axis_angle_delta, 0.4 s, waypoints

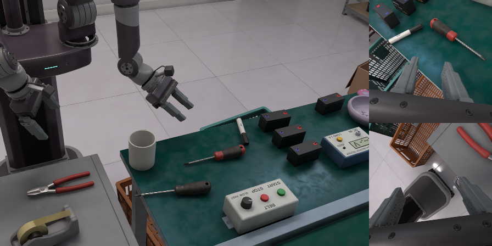R 420 6 898, -7 40 -91, 81 -51 -28, 94. L 457 411 852, 50 62 -60, 57 -76 -31, 42. Camera 1373 -101 1633, -68 38 -62, 43 90 8

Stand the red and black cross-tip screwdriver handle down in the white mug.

right position: 0.0 0.0 0.0; rotation: 0.89 -0.30 0.34 0.1
left position: 7.1 0.6 -2.1; rotation: -0.34 -0.09 0.94 28.3
